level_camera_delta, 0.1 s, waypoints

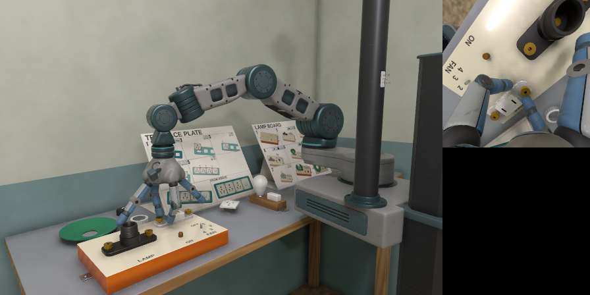R -157 303 787, -1 100 0, -65 -1 76, 31, tips 0 -21 157, 124 0 138, 0 29 160, -123 0 139. Base. Camera 374, 0 15 99, 100 2 0

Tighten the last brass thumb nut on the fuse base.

R499501501500501499494t500500500i500500500m500494497 B500500500
